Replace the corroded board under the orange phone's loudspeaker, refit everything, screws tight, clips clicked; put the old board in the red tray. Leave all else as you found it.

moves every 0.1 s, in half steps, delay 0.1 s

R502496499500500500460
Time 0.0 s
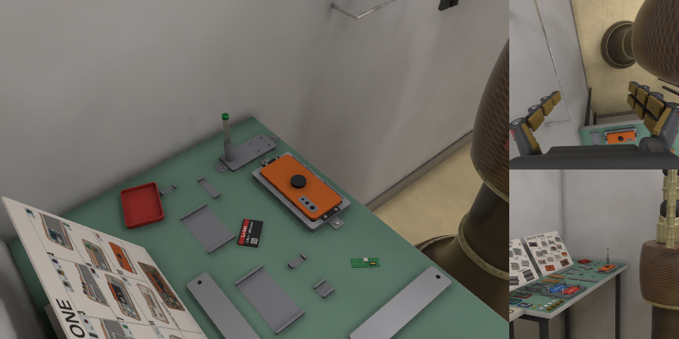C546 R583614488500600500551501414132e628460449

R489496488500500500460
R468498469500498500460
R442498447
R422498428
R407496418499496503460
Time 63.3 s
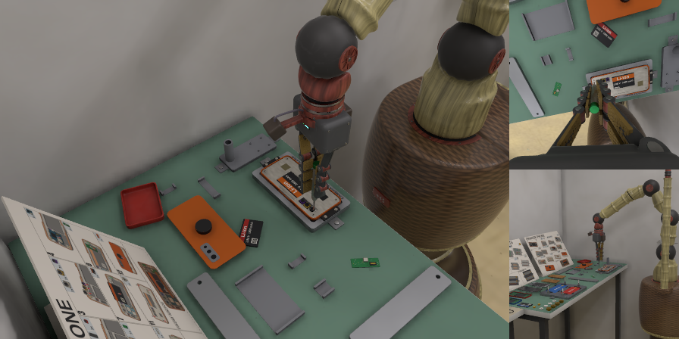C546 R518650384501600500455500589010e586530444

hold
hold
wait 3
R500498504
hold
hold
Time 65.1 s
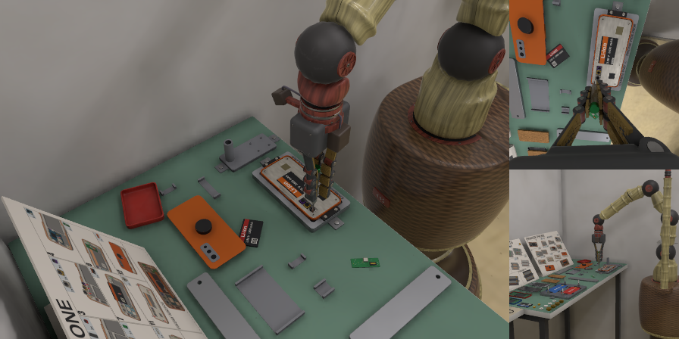C546 R518652383500600500575500566010e586530443

R499496503502616499500
R499496503500616500500
R499496503501616502500
R500496504501616502500
R500496504500616500500
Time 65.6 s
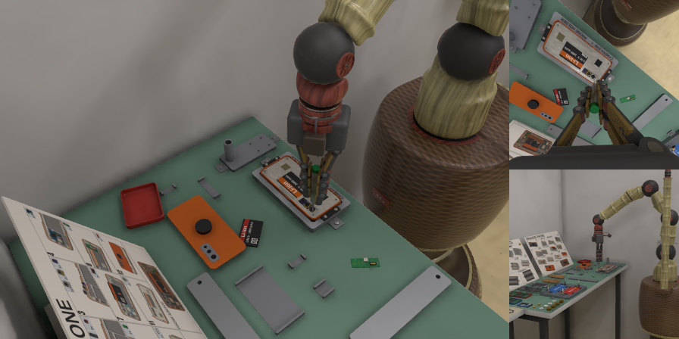C546 R517652384500600500594500465010e585530443

R500496504500618500500
R500498504502618499500
R502498504502616499500
R502496504501616502500
R502496504501616502500
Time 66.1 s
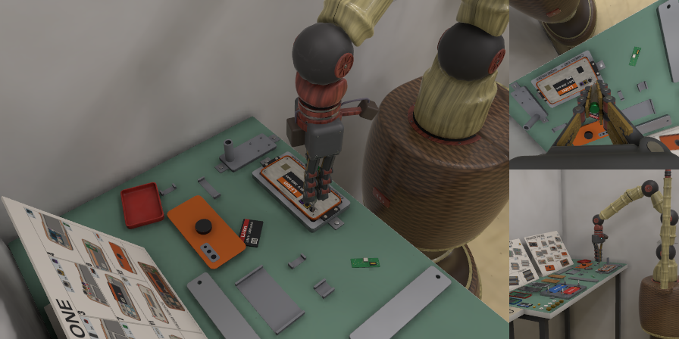C546 R517652384501600501512500401010e585530443

R502496504500616500500
R502498504500618500500
R502496504501618502500
R502498504501608502500
R502504504500568500500
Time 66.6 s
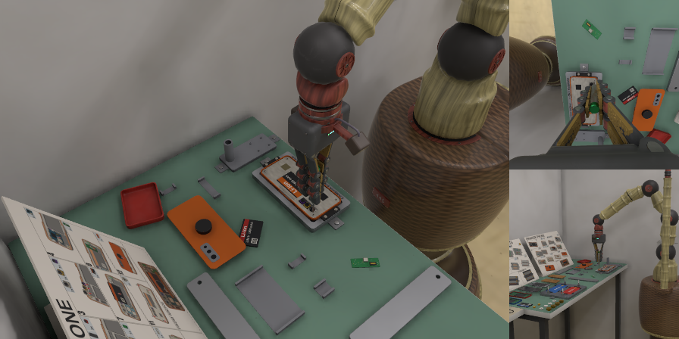C546 R517652384500600501418500442010e585530443

R502510504500518500500
R502508504500456500500
R501500502498408501500
R501500502497386499500
R501500502499382498500
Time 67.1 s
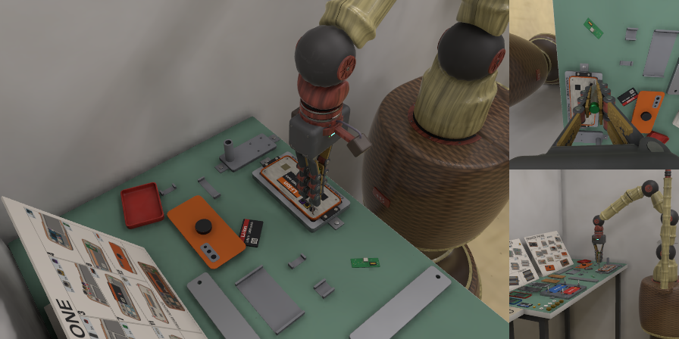C546 R517654384500600500435500424010e585531443

R499500503499382498500
R501500502500382500500
R502500504500382500500
R502500504500382500500
R501500502499382498500
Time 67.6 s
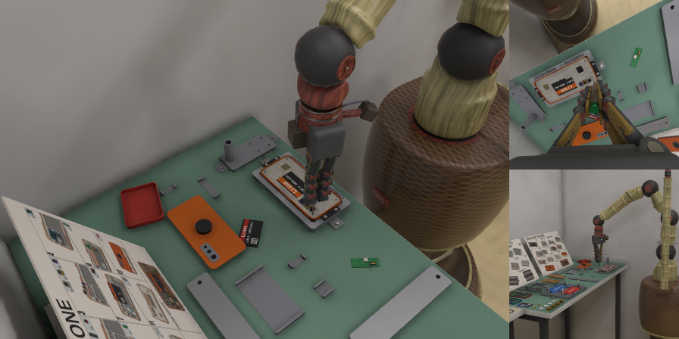C546 R517654384500600500536500407010e585531443

R501500502499382498500
R502500504500382500500
R504500503500382500500
R504500503500382500500
R504500503499382498500
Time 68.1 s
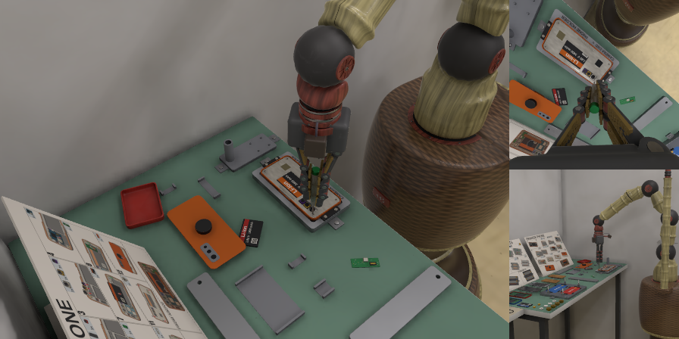C546 R517654383500600500599500488010e585531443

R504500503499382498500
R502500504500382500500
R503500505500382500500
R503500505499382498500
R503500505499382498500
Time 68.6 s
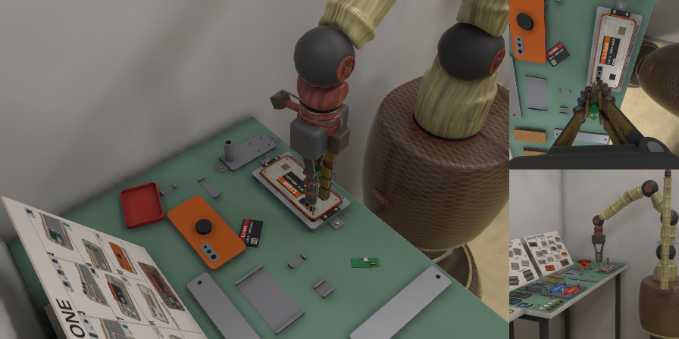C546 R518654383501600500557500582010e585531443

R503500505498382501500
R503500505498382501500
R503500505500390500500
R502500504502432499500
R502500504500474500500
